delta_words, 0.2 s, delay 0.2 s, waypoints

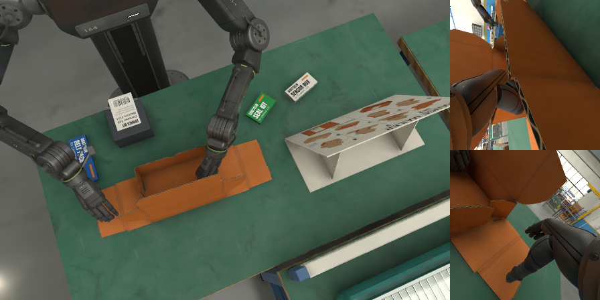R -344 1065 180, 14 98 -12, 59 -18 -79, 81, tips 12 -10 103, 18 89 104, 3 89 105, -11 90 103, -23 85 87. L -34 1112 245, 32 84 -43, 80 0 60, 0, tips 14 -31 104, 17 -40 103, 4 -41 103, -10 -42 100, -23 -47 91. Base. Camera 1927, 0 95 30, 100 0 0

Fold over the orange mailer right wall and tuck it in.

R left 7 down 3 near 12 ccw 1 tipleft 2t500499500i500501500m500501500r500500500l500503498 L right 2 down 16 away 1 tipaway 1 cw 1t503472486i500511494m500503498r500500500l500501500 B500500499
